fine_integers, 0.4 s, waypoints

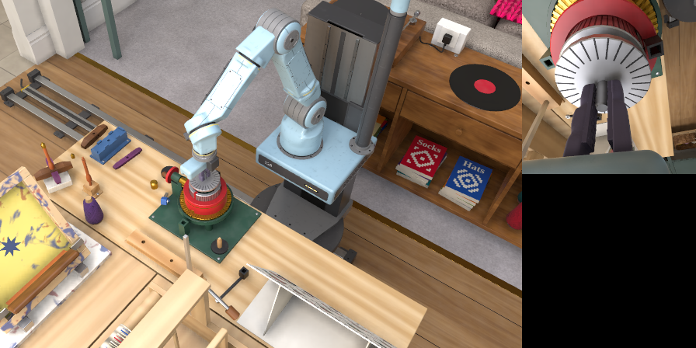R 486 -75 187, -1 -1 -100, -99 11 1, 11. Base. Camera 1235 607 1423, -53 -35 -77, -58 81 4
48557,-7548,18714,20832,-23379,23,1096,0,0,0

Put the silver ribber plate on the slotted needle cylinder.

48661,-7543,17505,20826,-23380,35,31,1,-11,0
